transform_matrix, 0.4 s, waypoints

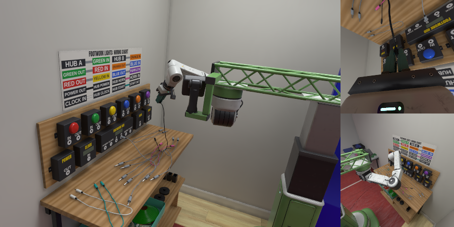R 749 -150 360, 50 -26 -83, 47 88 0, 11. Base. Camera 210 1095 753, 32 -89 -33, -92 -37 9
matrix: -0.729 0.467 0.500 0.749 0.386 0.884 -0.264 -0.150 -0.565 0.001 -0.825 0.360; gripper: 0.011
base: 0.000 0.000 0.000

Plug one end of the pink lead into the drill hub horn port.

matrix: -0.679 0.302 0.669 0.735 0.215 0.953 -0.212 -0.121 -0.702 0.000 -0.712 0.473; gripper: 0.000
